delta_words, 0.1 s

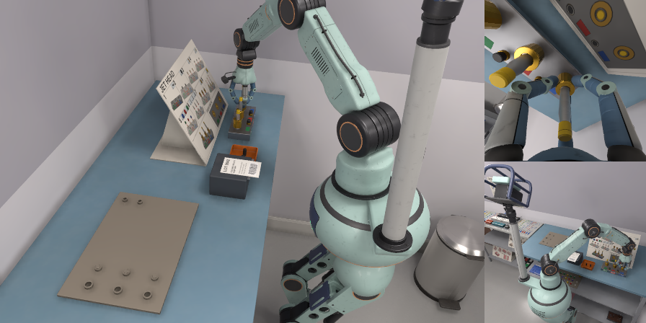R 43 741 1380, 0 100 1, -12 -1 99, 25, tips 0 -21 146, 18 10 147, -17 12 146. Base. Camera 807, 3 60 80, 100 -6 0

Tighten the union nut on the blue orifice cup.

R near 1 cw 27 close 15t500507498i489494495m508493496 B500500500
